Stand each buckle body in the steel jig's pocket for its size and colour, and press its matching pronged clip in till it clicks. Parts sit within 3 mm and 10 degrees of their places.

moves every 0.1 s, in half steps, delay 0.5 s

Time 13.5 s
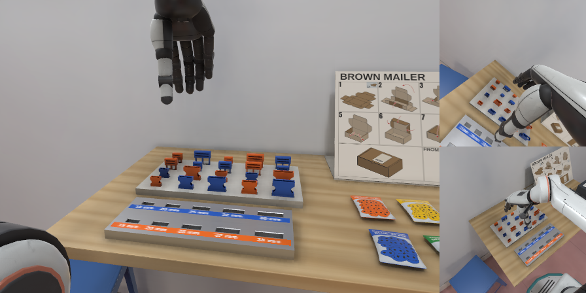C517 R480518409500600500507500600136t521485675i530648677m506649678r482650673l460647646e452454278

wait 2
Ri501500500m501500500r500485502l500497502
Ri503500500m502500500r501441491l502469509
Ri503500500m503500500r502417458l509424494
Rr503431425l510415454
Rr502470436l506447436
Rl501486452
R500500500r501500492l500500482
Rr501500497l501500496
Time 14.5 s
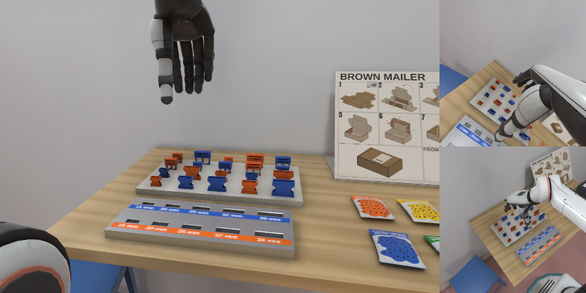C517 R480518409500600500507500600136t521485675i533648677m508649678r483587660l464607655e452454278

Rl501500497 B497504500
B490513500
Ri501500500l501501498 B480524500
Rl501501498 B471535500
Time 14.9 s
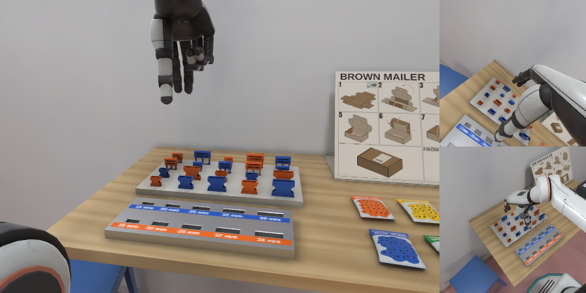C517 R480518409500600500507500600136t521484675i533648677m509649678r485557596l469554590e452454278

B466541500
B464543500
Rl500501499 B466541500
B472535500
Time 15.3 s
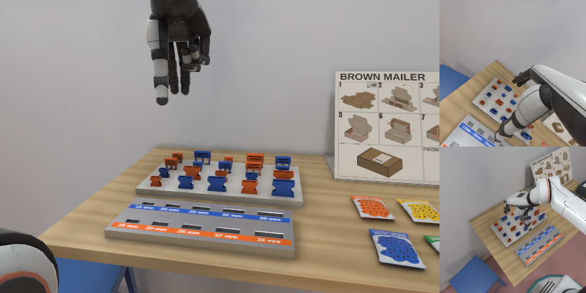C517 R474519405499600499507501600136t521484675i533648677m509649678r486557594l470554587e446454274

B480525500
B489513500
hold
hold
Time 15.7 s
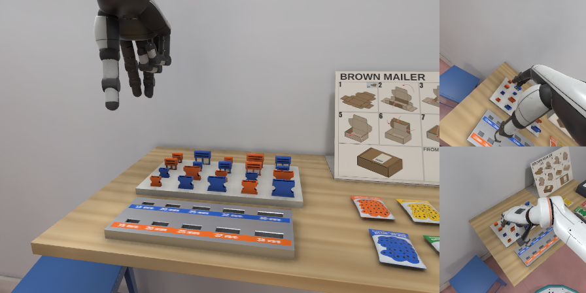C517 R455518391500600500507500600136t521484675i534648677m509649678r486557594l470555585e427454260

hold
hold
R500498498
hold
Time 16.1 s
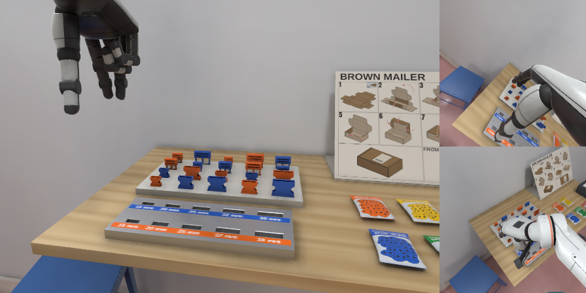C517 R447518385500600500507500600136t521484675i534648677m509649678r486557594l470556585e420454254

hold
R516502505t500503501i500494501m500497500
R535504510t500509501i500488501m500491500
R559508520t500512501i500486500m500488500
R577512525500502500500t500512500i500489500m500488500
R588514529t500511500i500489500m500488500
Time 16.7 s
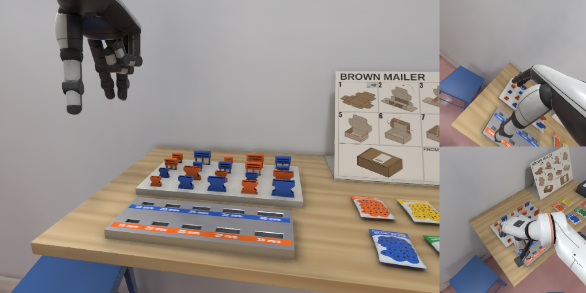C517 R448518386500600500507500600136t521484675i534648677m509649678r486557594l470556585e420454255

R592514530502504500500t500512500i500487500m500488500
R596514530t500514500i500488500m500488500
R594514530502504498500t500512500i500488500m500488500
R594514532502506496500t500511500i500488500m500488500
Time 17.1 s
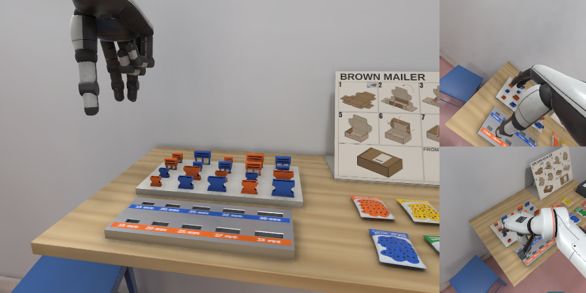C517 R457520389500600499507501600120t522495677i534634678m509639678r486557594l470556585e421453263

R594514532504506496500t500510500i500488500m500488500
R594514530504504498500t500510500i500488500m500488500
R594514530504504498500t500509500i500488500m500488500
R594514530502506496500t500509500i500488500m500488500
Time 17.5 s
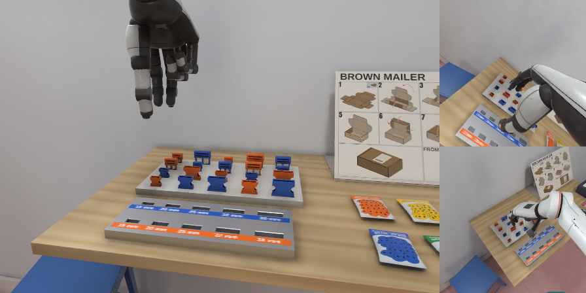C517 R477523395499600499509501600088t522511677i534619678m509623678r486557594l470556585e429453276

R592512530502506498500t500510500i500488500m500488500
R592512532504506498500t500510500i500494500m500488500
R590516530t500510500i500495500m500495500
R581528527504504496500t500506500i500499500
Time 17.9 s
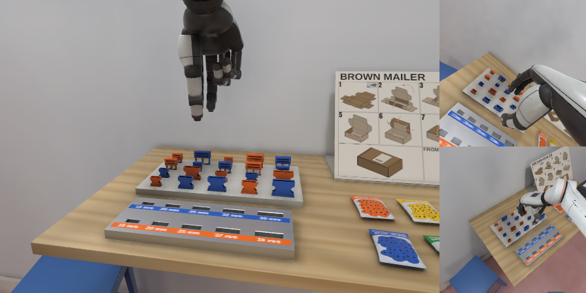C517 R498526402499600501512499599060t521524677i534603678m509607678r486557594l470556585e439456288

R571540524t500507498i499494498m500496498r500500498l500500499
R559554520502504498500t500501500i500499500m500497500r499500500l500499500
R545566515502504498500t500501500m500499500
R529576510t501511498i499496499m500496499r500500498l500500498
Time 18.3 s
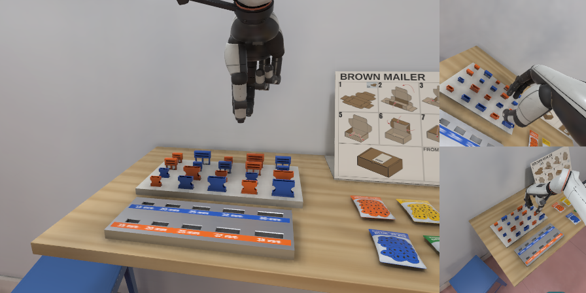C517 R519529409499600502516498599034t522536677i534590678m509592678r486557594l470556585e452463299

R518578505t500501500i500501500m500499500r501500500l501500500
R506562502502502498500t500502500i500499500m500499500
R498542500t500507498i500497499m500496499r500501498l501501498
R496520498t500499501i500502501m500501501r499500501l500501500
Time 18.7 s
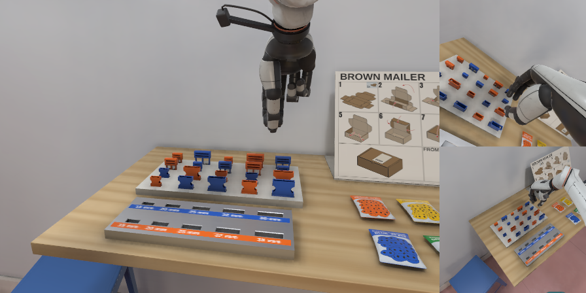C517 R534539414499600502518498598025t522542676i534587678m509589677r486557593l470555585e462470307

R496510498i500503501l500500501
Rt499494502
hold
hold
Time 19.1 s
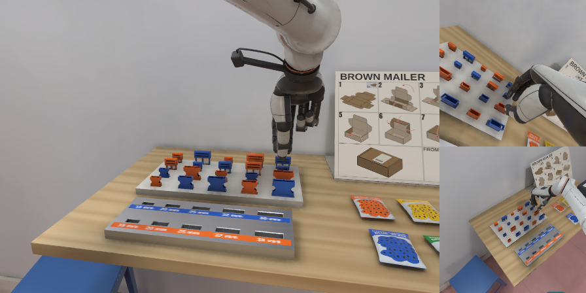C517 R538554415500600503519497598020t522546676i533586678m509587677r487557593l470555584e465473309

hold
hold
hold
R496496498
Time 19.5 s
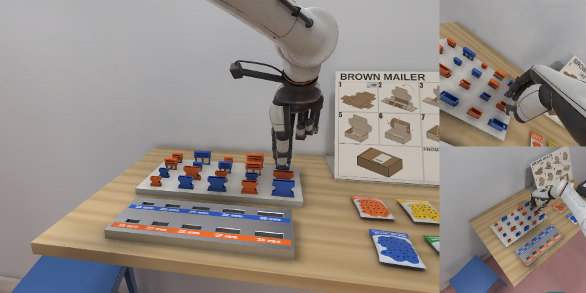C517 R538557415501600503519497598022t521545677i533588678m509588678r486557594l470555585e465473309

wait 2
R498496498
hold
R502506496
R508522496
R510534497
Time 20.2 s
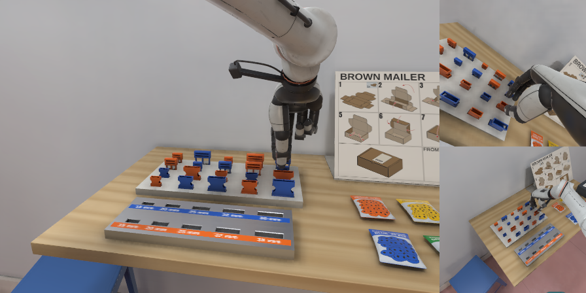C517 R538557415501600503519497598022t521545677i533588678m509588678r486557594l470555585e464473309

R506532496
R500524498t500506500i500494500m500494500
R498516498
R498508498t500506500i500494500m500494500
Rt500505500i500494500m500494500
R498498498t500499500i500494500m500494500
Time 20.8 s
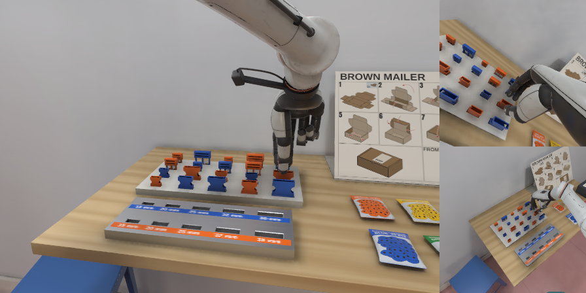C517 R539562415500600503519497598022t521544677i533588678m509588678r486557594l470555585e466475310

Rt500503499i500498499m500498499r500500499
Rt501510497i499497498m500498498r500501497l500501497
Rt501516495i499497498m500497497r500500496l501500496
Ri499495498r500500496l501501496
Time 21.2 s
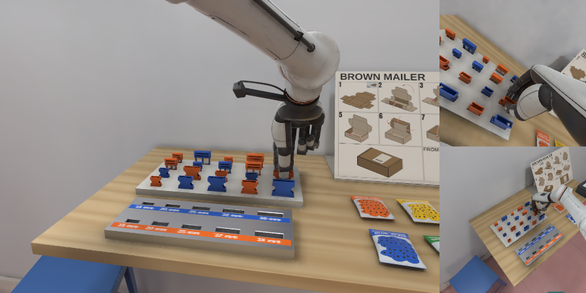C517 R539565415500600503519497598011t521550677i534582679m509582679r486557594l470555585e467475310

Ri499493498m500494497r500500496l501501496
Rm499493497r500500496
R498490498r500501496l501501497
R498476498r500501496l500501497
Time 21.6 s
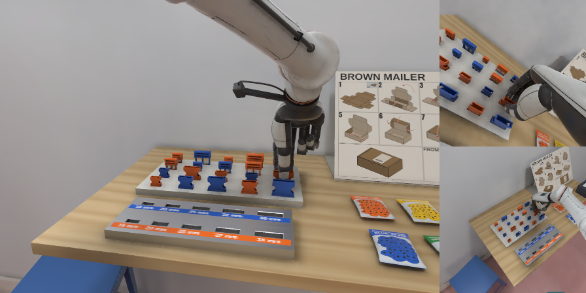C517 R539565415501600503519497598009t522550677i534580678m509581678r486557592l470556583e467475310

R496458492
R493444482r500501496l500501497
R486440461
R480452435r500501497l500501497
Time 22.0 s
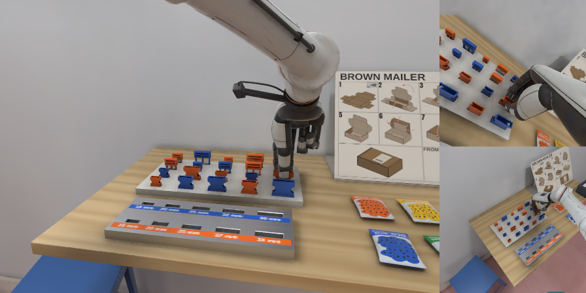C517 R539565415500600503519497598008t521551676i534580678m509581678r486557587l470557578e466475310

R473470414r499502498
R470486402
R468496396
R466502396t502513496r500502499
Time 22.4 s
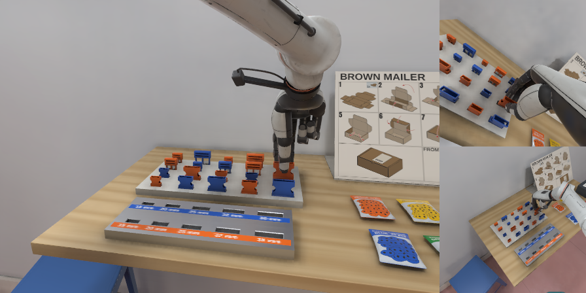C517 R538556412501600504519496598008t521551676i534580678m508581678r486558582l469558575e463470306

R466506396
R468510396
R472518408
R476526426
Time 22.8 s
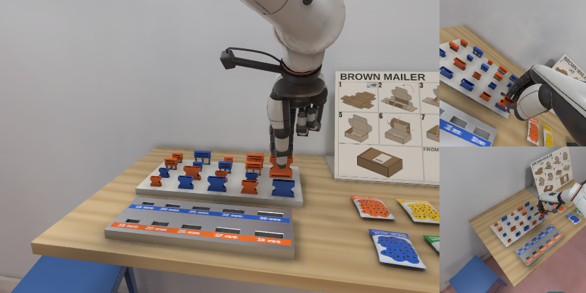C517 R533551393501600504519495598008t521551676i534580678m508581678r486560580l469559572e453460292

R485530453
R491528475
R496522492
R498512498
